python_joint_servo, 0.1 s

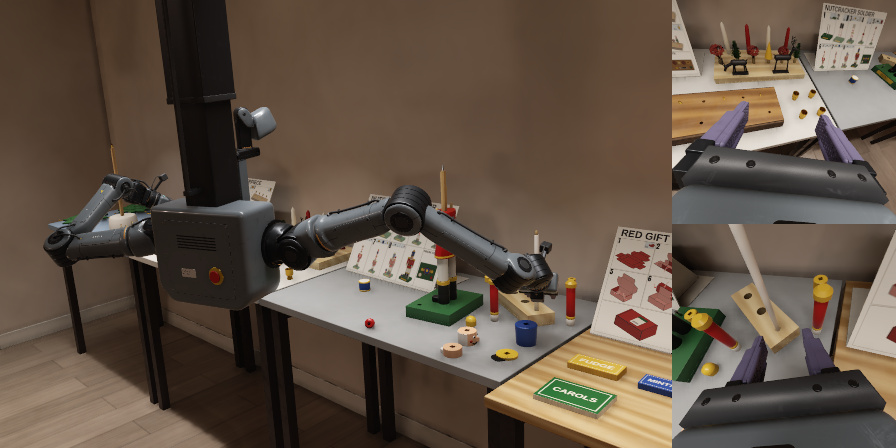R joints 14 115 -80 70 47 39 -59, 342 -796 900, 83 11 -55, 13 -99 -1, 50. L joints 112 115 -79 121 -61 34 -101, 384 452 1046, 69 -55 -48, -62 -78 0, 94. Torso joints 229. Base. Camera -1369 -1187 1532, 84 49 -23, 49 -87 -7
right.servo_j([0.236, 2.016, -1.402, 1.229, 0.814, 0.682, -1.037])
right.gripper.move(0.050)
left.servo_j([1.950, 2.003, -1.375, 2.114, -1.068, 0.600, -1.764])
left.gripper.move(0.094)
torso.move(0.229)
base.move(0.000, 0.000, 0.000)

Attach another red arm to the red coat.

right.servo_j([0.144, 1.903, -1.224, 0.986, 0.686, 0.828, -1.024])
left.servo_j([1.950, 2.003, -1.374, 2.113, -1.069, 0.600, -1.765])
